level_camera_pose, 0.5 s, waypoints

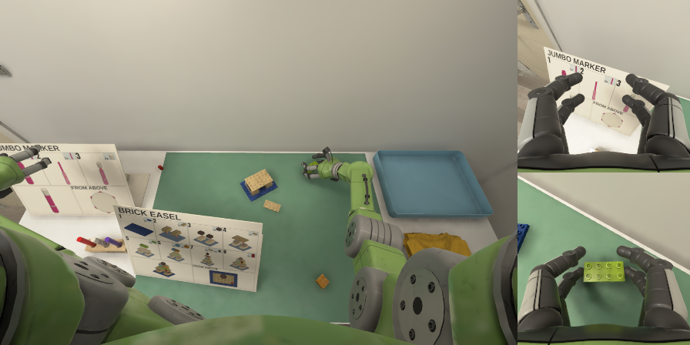R 223 841 526, -44 67 60, 81 0 59, 43, tips 19 -33 146, 18 26 145, -18 38 147, -18 -38 147. L -619 516 338, -28 57 77, 94 0 34, 62, tips 18 39 147, 18 -39 147, -18 -39 147, -18 39 147. Base. Head 0 60. Camera 872, 0 87 50, 100 0 0
R556710382456567560581500559043t500500500i500500500m500500500r500500500 L345629334472557577594500534062t500500500i500500500m500500500r500500500 B500500500 E500500

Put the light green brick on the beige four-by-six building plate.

R556706381456567560581500559058t500496501i500511501m500498499r500502499
